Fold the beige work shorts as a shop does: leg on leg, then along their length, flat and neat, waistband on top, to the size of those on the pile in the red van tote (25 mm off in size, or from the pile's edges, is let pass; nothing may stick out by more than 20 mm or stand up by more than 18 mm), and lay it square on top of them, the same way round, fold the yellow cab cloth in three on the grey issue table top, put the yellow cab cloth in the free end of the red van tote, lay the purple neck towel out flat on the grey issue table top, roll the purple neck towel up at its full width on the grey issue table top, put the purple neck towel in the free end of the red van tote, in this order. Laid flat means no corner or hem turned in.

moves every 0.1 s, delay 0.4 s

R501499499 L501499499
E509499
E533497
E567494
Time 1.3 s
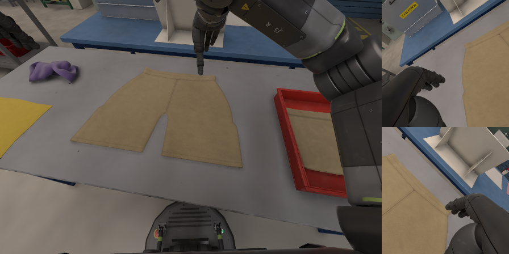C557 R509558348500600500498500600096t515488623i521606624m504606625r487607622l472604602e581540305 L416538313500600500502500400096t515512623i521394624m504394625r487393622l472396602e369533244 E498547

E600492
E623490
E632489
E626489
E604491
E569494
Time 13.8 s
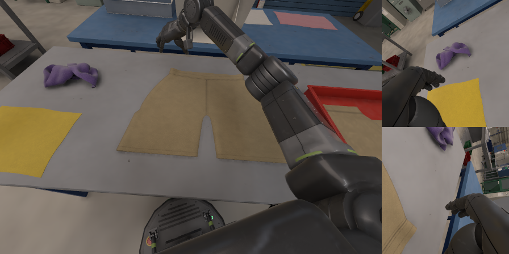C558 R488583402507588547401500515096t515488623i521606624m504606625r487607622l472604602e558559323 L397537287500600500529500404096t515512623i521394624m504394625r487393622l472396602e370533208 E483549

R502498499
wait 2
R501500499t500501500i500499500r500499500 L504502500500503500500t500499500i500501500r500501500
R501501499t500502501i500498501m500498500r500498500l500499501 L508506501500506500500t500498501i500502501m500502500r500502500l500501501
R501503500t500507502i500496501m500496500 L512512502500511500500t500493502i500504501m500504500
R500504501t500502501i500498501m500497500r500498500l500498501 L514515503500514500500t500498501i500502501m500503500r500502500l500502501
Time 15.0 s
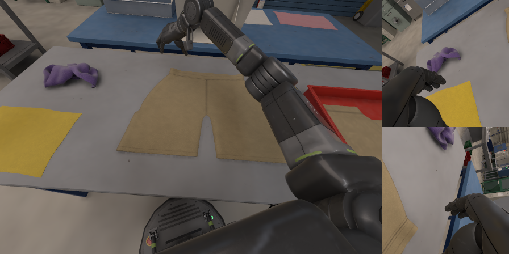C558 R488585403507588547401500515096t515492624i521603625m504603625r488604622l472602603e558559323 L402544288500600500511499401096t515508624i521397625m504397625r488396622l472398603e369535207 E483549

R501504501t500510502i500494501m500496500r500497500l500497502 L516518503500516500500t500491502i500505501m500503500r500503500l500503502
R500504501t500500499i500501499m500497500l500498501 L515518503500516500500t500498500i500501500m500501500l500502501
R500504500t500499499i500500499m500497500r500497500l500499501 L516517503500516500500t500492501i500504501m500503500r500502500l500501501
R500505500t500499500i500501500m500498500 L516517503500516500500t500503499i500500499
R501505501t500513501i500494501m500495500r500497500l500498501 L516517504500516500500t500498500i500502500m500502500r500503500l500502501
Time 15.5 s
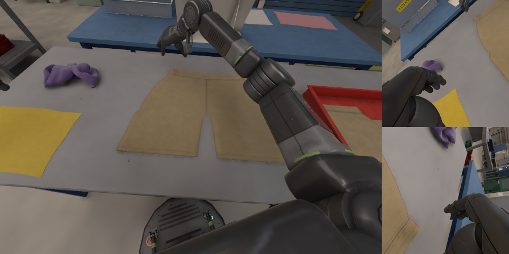C558 R487588404507588547401500515086t515498626i521597627m504600625r488601622l472599605e557561323 L409553290500600500485500401088t515504625i521401626m504400625r488400622l472401605e369539206 E483549

R501505501t500501499i500498499m500498500 L516518504500516500500t500487501i500507501m500505500
R500504501t500504500i500498500m500498500r500497500l500499500 L516518504500516500500t500499499i500503500m500503500r500503500l500501500
R500504501t500493499i500504499 L516517503500516499500t500498500i500502500
R500504501t500497499i500500499r500497500l500498501 L516517503501516500500t500507499i500497499m500501500r500502500l500502501
R501505500t500507500i500496500m500497500 L516517503501515500500t500501500i500498500r500502500e499500509
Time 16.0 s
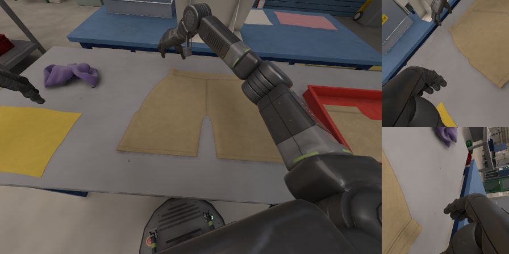C558 R487590404507588547401500515074t515505626i521593627m504595625r488596622l472596606e557562323 L416562292500600499459499409078t515497626i521405626m504404625r488404621l472403606e368541208 E483549

R501505500t500499499i500500499m500498500r500498500l499501500 L516518503500515500500t500492500i500503500m500503500r500503500l499499500e500499510
R501505501t500499500i500499500m500499500 L516518503500516500500t500500499i500503499
R501505501t500506500i500495500m500497500r500497500l500498501 L515518503500516500500t500500499i500502499m500503500r500503500l500502501
R500504501t500501500i500497500m500498500 L515517503500516500500t500502500i500499500m500501500
R500504501t500505500i500497500m500498500r500497500l500498501 L516517503500516500500t500492500i500503501m500503500r500503500l500502501
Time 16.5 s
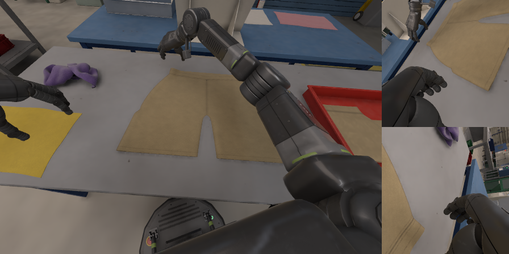C558 R487593405507588547401500515073t515505625i521593626m504592625r488593622l472594608e556563323 L423571294500600500437500423074t515496625i521406626m504407625r488407621l472406608e368542212 E483549

R500504501t501515499i500491500m500494500 L516517503500516500500t500498500i500503500m500501500
R501505500t500499500i500499500m500499500r500497500l500498501 L516518504500515500500t500491500i500507500m500503500r500503500l500502501
R501505500t500506500i500495500m500496500 L516518504500515500500t500502500i500501500
R500505501t500495500i500501500m500498500r500497500l500499500 L516517503500516500500t500496500i500501500r500502500l500503500
R500504501i500499500 L515517503500516500500t500503500i500501500m500502500
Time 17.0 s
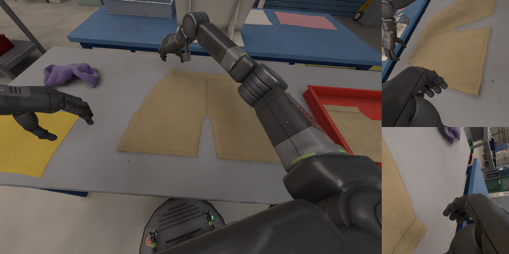C558 R486596406507588547401500515063t515510625i521588625m504589625r488589622l472591609e554564323 L430580296500600500418500442065t515491625i521411626m504411625r488411621l472409609e369543219 E483549

R500504500t500498499i500499500m500498500r500498500l500498500 L515517503500516500500t500501500i500501500m500503500r500503500l500501500e505503522
R501504500t500503500i500498500m500499500l500497500 L516518503501516500500t500499500m500501500l500501500
R501505501t500501500m500498500r500498500 L516517503501516500500t501491499i500503500m500502500r500503500l500503500
R501505501t500505500i500497500m500498500r500498500l500498500 L516518503500516500500t500499500m500503500
R500505501t500511499i500494500m500496500r500497500l500497500 L515518504500516500500t500492499i500505499m500504499r500502500l500502500
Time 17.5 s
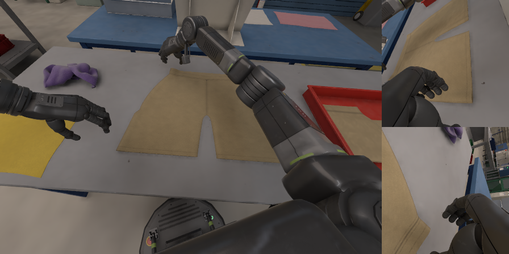C558 R486599406507588547401500515060t515510625i521585625m504585625r488586622l472589609e553565322 L437589298500600499406500466062t515490625i521414626m504414625r488414621l472412609e370546229 E483549

R500504500t500501500i500499500m500499500 L515518504500516500500t500502500i500501500m500502500
R500504500t500506499i500495499m500496499r500498500 L515516503500515500500t500498500i500501500r500502500l500502500
R500503500t500495500i500501500m500499500 L513514502500513500500t500503500i500501500m500502500
R500502500 L510510501500509500500m500502500
L506505501500505500500
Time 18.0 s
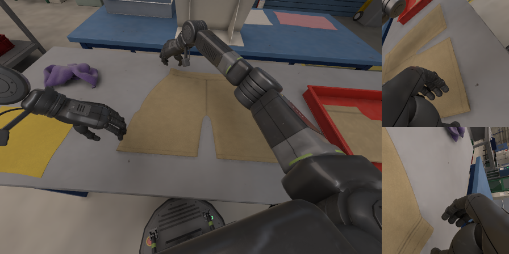C558 R486602407507588546401500515047t515518624i521580626m504582625r488582622l472584609e552566322 L444598300500600500400500492050t515484624i521419625m504418625r488418621l472416609e373549240 E483549

hold
hold
hold
hold
hold
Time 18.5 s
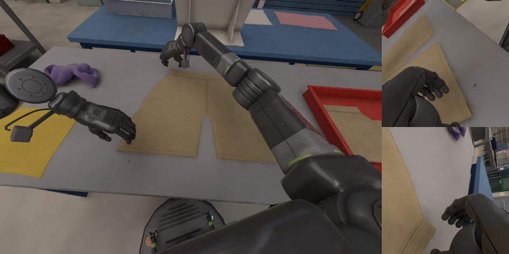C558 R485603408507588547401500515052t515514624i521580625m504581625r488581622l472583609e551566322 L448603301500600499400500506052t515486624i521419625m504420625r488419621l472418609e376552246 E483549

L501498498
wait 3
R501503500500500501500t500501500r499499500l500499500 L501503499t500499500r499501500
R501508500500499502500t500502500i500498500m500498500r499497500l500498500 L502508499t500498500i500502500m500502500r499502500l500502500e500500501
R501513500500498503500t500505500i500497500 L502513498t500495500i500503500m500501500r500502500
R501515500500498504500t500502500i500498500r500498500l500498500 L503514498t500498500i500502500m500502500r500502500l500502500
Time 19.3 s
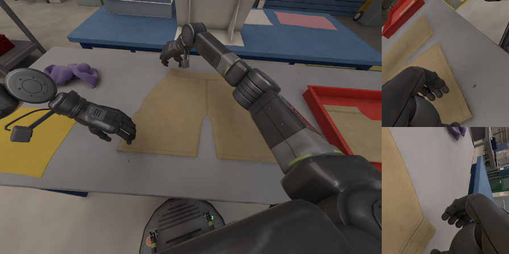C558 R485603408507588547401500515052t515513624i521580625m504581625r488581622l472583609e551566322 L448603300500600500400500506052t515486624i521419625m504420625r488419621l472418609e376552246 E483549

R501513500501498504500t500504500i500497500m500499500 L502513498t500496500i500502500r500502500
R501511500501498504500t500511498i500494499m500496499r500499500 L502512499t501489499i500506500m500504500
R501508499t500499500i500499500m500499500 L501509499t500498500i500502500m500501500
R501506499i500502500 L501507499t500504500i500499500
R500504499 L500504499
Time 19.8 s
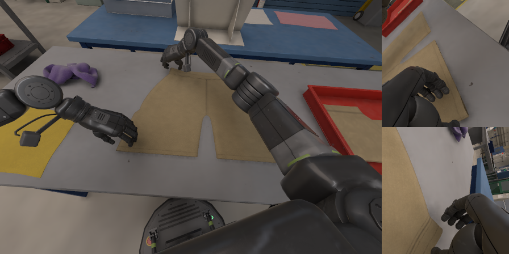C558 R485609408502588547401495512046t515517624i521578626m504579625r487579622l472581609e552570321 L449608300500600499400500506046t515483624i521422625m504422625r487421622l472420609e376553246 E483549

L500502499
hold
L501500500
Rt501498501
hold
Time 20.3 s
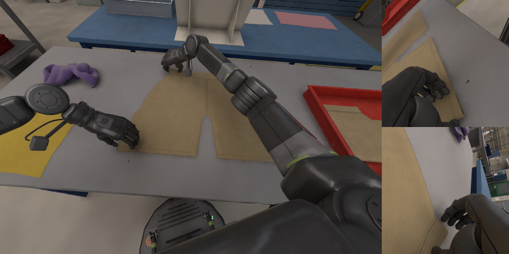C558 R485612408499588547401493511045t515517624i521577625m504577625r487578622l472580609e551572321 L449612300500600500400500506045t515483624i521423625m504423625r487422622l472420609e376555246 E483549

Rt501498501 Li501500500m499500500
R502502499
R502503499t501498500 L501501499
R502504499 L501502499
R502505499t502497500 L501503499m500500501
R502505500 Li500499501m500499501
R502505500t503497500 L500503499
R503505500
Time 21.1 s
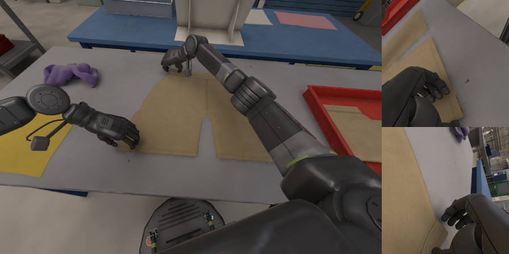C558 R485612408499588548401493511045t514517624i521577625m504577625r487578622l472580609e551572321 L449612300500600500400500506045t515483624i521423625m504423625r487422622l472420609e376555246 E483549

Rt504498501
Rt505498501 Li500498500
Rt504501501i500498500m500498500r500498500l500497500 Lt500498500i500501500m500501500r500502500l500502500
Rt503505500i500497500r500494500l500494500 Lt500496500i500503500r500507500l500508500
R503504500t502502500i500498500r500498500l500498500 L500502500t500498500m500502500r500502500l500503500
R502503500t502505500i500498500m500499500r500495500l500496500 Lt500495500i500503500r500505500l500505500
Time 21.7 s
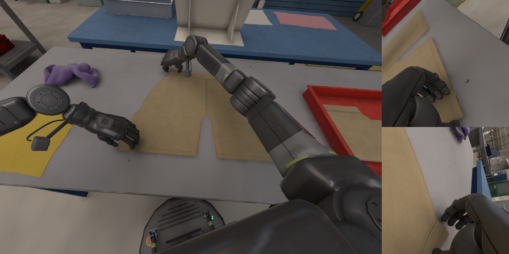C558 R485612409500588548401494511046t513516624i521577625m504577625r487578622l472580609e551572321 L449612301501600500400501506045t515483624i521424626m504423625r487422622l472420609e376555247 E483549

Rt503514498i500493499m500496499r500496500l500496500 L500501499t501484497i500509498m500504499
Rt502503500i500497500m500496500r500498500l500498500 L500501499t502472492i499516496m501508498r500504500l500504500
Rt503512498i500493499m500496499r500497500l501497500 Lt503469489i499519495m501510498r500504500l500503500
Rt504521494i500487497m500493498r500496500l501496500 Lt501484495i500512498r500505500l500504500
Lt499501502i500502501m500504500r500506500l500506500
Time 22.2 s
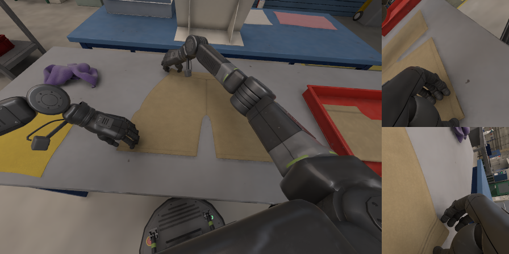C558 R485612409500588548401494511037t513522624i521573625m504574625r487572622l472574609e551572321 L449612300501600500400501506034t516476624i521427625m504426625r487429622l472427609e376555246 E483549

Rt502510498i500493499m500496500r500496500l500496500 Lt498527508i501487504m499493503r500496500l501496500
Rt500498502i500499501m500498501r500496500l500495500 Lt498525507i501484503m499491503
Rt500495502i500500501m500499501l500497500 Lt499517504m499493503r500496500l500496500
Rt500491503i500503501m500501501r500501500l500501500 Li501491502
Rt500486503i501507501m500504501r500505500l500505500 Ll500501500
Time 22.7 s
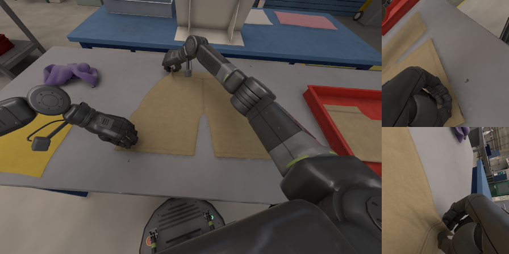C558 R485612408499588547401493511006t516542619i521562623m504566623r487567622l473569609e551572320 L449612300500600500400500506007t516459620i520440623m504434624r487434622l472432609e376555246 E483549

Rt500486503i501508502r500506500l500506500 Lm500500501
Rt500488503i501507502l500504500 Li500497500
Rt501490502i500505501 Lm500501500
Rt502494501i500502500m500499500r500498500l500498500 Lt500498499i500503499m500502499r500504500l500504500
Ri500501500l500498500 Lt501491498i500508498m500504498r500506500l500506500
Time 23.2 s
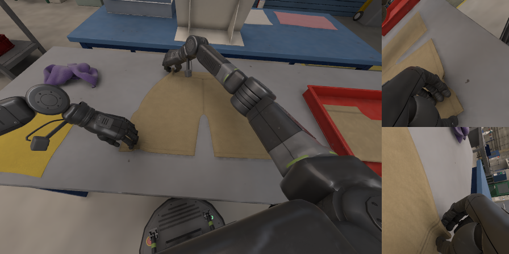C558 R485612409499588548401493511022t514530623i521566625m504568625r487568622l473570609e551572321 L449612300500600500400500506033t515476624i521428626m504428626r487430622l472428609e376555246 E483549

Rt503499500m500501500 Lt500499500i500501500m500502500r500502500l500502500
Rt502507499i500497500m500499500r500496500l500496500 Lt501491498i500504499m500503499r500501500l500502500
Rt503514497i500493498m500498499 Lt501482495i500508498m500506499r500501500
Rt503520495i500489498m500495499 Lt502478492i500511497m500507498r500502500l500502500
Rt504526490i500485496m500493498r500498500l500498500 Lt502478491i499512497m500508498r500503500l500502500
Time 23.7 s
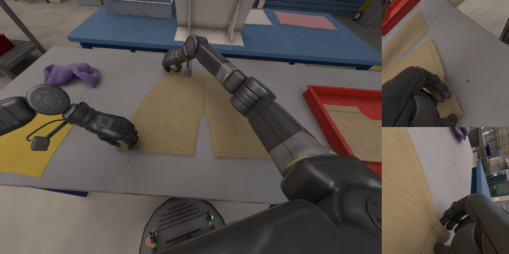C558 R485612409499588548401493511029t513525624i521569625m504568625r487568622l472570609e551572321 L449612300500600500400500506024t516471623i521433624m504431625r487435622l472432609e376555246 E483549

Ri500487496m500493498r500498500l500498500 Lt501490496i500507498r500504500l500504500
Rt502514494i500489496m500494498r500497500l500497500 Lt500495499i500506499m500504500r500504500l500504500
Rt502508497i499490497m500497499r500497500l500497500 Lt498519508i500494503m500497503r500499500l500499500
Rt502510496i499489497m500496500r500497500l500497500 Lt499515506i500494502r500502500l500502500
Rt502509497r500497500l500497500 Lt499514505i500496502m500498502r500499500l500499500
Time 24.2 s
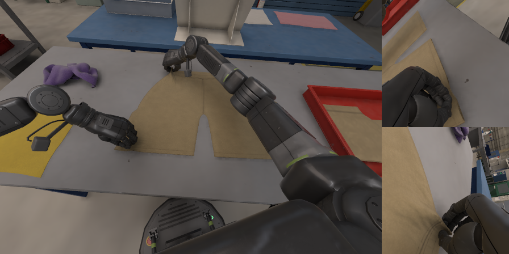C558 R485612408499588548401493511000t516547618i521561624m504562623r487563622l472565609e551572321 L449612300500600499400500506000t517451617i521442623m504440623r487437622l472435609e376555246 E483549

Rt502513495i500486496m500495499 Lt500501501i500499501m500501501r500503500l500503500
Rt503518491i500483494m500494497r500498500l500498500 Lt500497501i500501501m500504501r500505500l500505500
Rt503519490i499482493m500493497r500498500l500498500 Li500503501m500504501
Rt503519489i499481493m500492497r500498500l500498500 Lt500496500m500505500r500506500l501506500
Lt500495500i500504500m500506500r500506500l501506500
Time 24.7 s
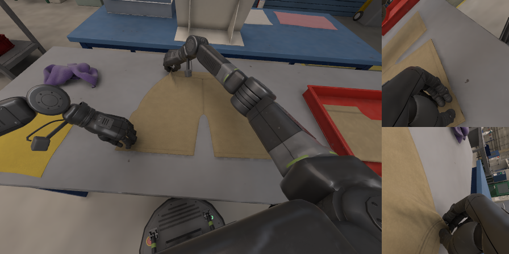C558 R485612408499588548401493511000t516547619i521561625m504560624r487559622l472561609e551572321 L449612300500600500400500506011t515465624i521440625m504439625r487439622l472437609e376555246 E483549

Rt503520489r500499500l500499500 Lt500495500i500505500m500506500r500506500l500506500
Rr500499500l500499500 Lt500495500i500505500m500506500r500506500l500506500
Ri498480492m501492497r500499500 Lt500494500i501505500m500501500
Rr500499500l500499500 Lt500494499i501505499
Lt500495499i500502499m500502499
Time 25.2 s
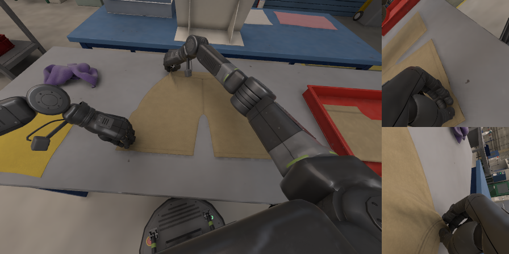C558 R485612409499588548401493511000t516548619i522561625m504558624r487557622l472558609e551572321 L449612300500600500400500506000t515460625i520446625m504446626r487449622l472447609e376555246 E483549

Rt504521489r500499500 Lt502484493i499509496m500507497
Lt503471486i498515493m501510496
Lt506464479i498520490m501511494
Ri501479492l501499500 Lt506467480m501509495
Lt506469482
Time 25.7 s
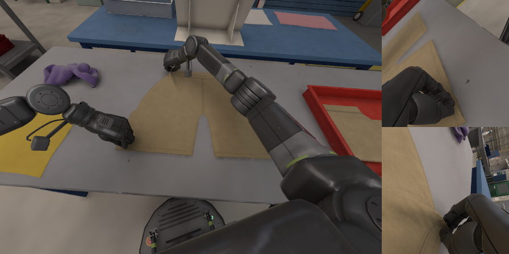C558 R485612408499588547401493511000t515548619i519561625m504558624r487555622l472557609e551572321 L449612300500600500400500506000t514456625i521449625m504449625r487453622l472451609e376555246 E483549

Rm500491496r500499500
Rt503521488
hold
hold
hold
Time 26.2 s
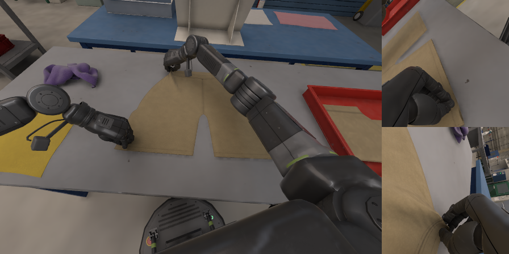C558 R485612409499588548401492511000t516549620i522561625m504558624r487554622l473556609e551572321 L449612300500600500400500506000t512451622i521449625m503450625r487453622l472451609e376555246 E483549

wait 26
L500497499t507474485i498518492m502509496
L500494499t506478488i499515493m502507496
L500491500t505485492i499511495m501504497r500498500l500498500
L500490500t503497499i500504498m501500499r500496500l500496500
L499493500500500499500t503512502i501491501m500493500r500492500l500490500
Lt502509502i500498500m501497501r500495500l500495500
L499499500500500499500t502513502i500493500m500493501r500492500l500493500
L499499500t500504500i500500499m500498500r500497500l500497500
L499499500500500499500t500507500i500494500m500493500r500492500l500493500
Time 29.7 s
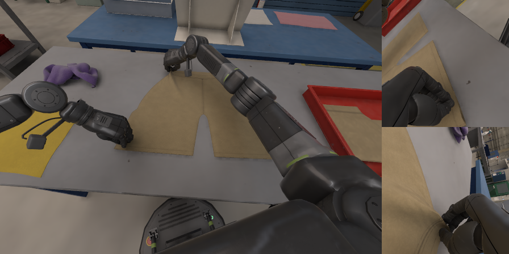C558 R485612409499588548401492511000t516549620i522561625m504558624r487554622l473556609e551572321 L448609300500600500400500506000t513452623i522448626m503449625r487450622l473448609e376554246 E483549

L499499500t500502500i500499500m500498500r500498500l500498500
L499499501500500499500t500507500i500493500m500493500r500493500l500494500
L499499501500500499500t500502500i500498500m500498500r500498500l500498500
L499499500500500498500t500507500i500493500m500493500r500493500l500493500
L499500500t500502500i500498500m500498500r500498500l500498500
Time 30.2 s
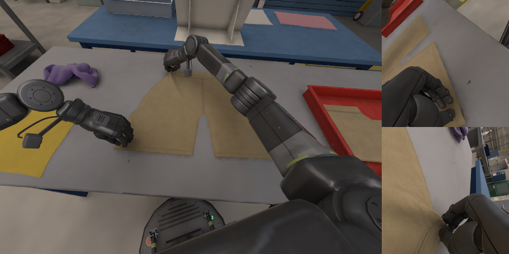C558 R485612409499588548401492511000t516549620i522561625m504558624r487554622l473556609e551572321 L448609300502600499400502506011t515466624i521440626m504440625r487440622l472438609e376554245 E483549

L499500500t500507500i500493500m500493500r500493500l500493500
L499499501500500499500t500502500i500498500m500498500r500498500l500498500
L499499500t500507500i500493500m500494500r500494500l500493500
L499499500500500499500t500502500i500498500m500499500r500499500l500498500
L500499500500500499500t500507500i500494500m500494500r500494500l500493500
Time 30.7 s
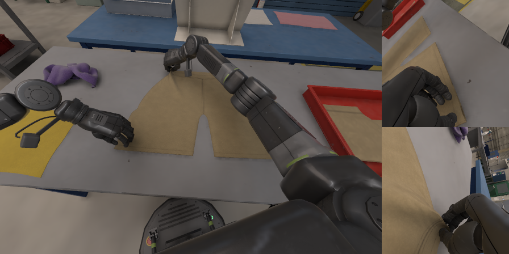C558 R485612409499588548401492511000t516549620i522561625m504558624r487554622l473556609e551572321 L447609301504600499400504506023t515472624i521434626m504434625r487433622l472432609e375555244 E483549

L500499500t500502500i500499500m500498500r500498500l500499500
L500500500500500499500t500507500i500494500m500493500r500493500l500494500
L501500500500500499500t500507500i500493500m500493500r500493500l500494500
L501502500
L501504499
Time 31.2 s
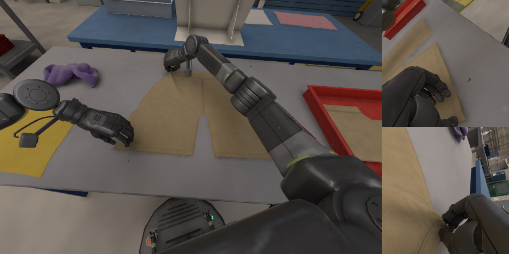C558 R485612409499588548401492511000t516549620i522561625m504558624r487554622l473556609e551572321 L446609301506600499400506506037t515479624i521427626m504427625r487426622l472424610e375556244 E483549

L501506499e501500502
L501507499e500500501
Re500498501 L501507500
L500506500
hold
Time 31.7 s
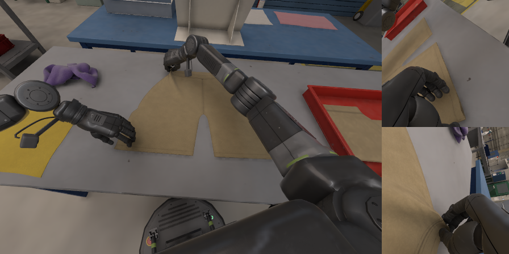C558 R485612409499588548401492511000t516549620i522561625m504558624r487554622l473556609e551572321 L446610301507600499400507506052t514486624i521420626m504420625r487419622l472418610e375556244 E483549

hold
hold
Lt500497501i500501500m500501500r500505500l500504500
Lt500492500i500504500m501502500r500506500l500506500
Lt501483498i499509499m501505499
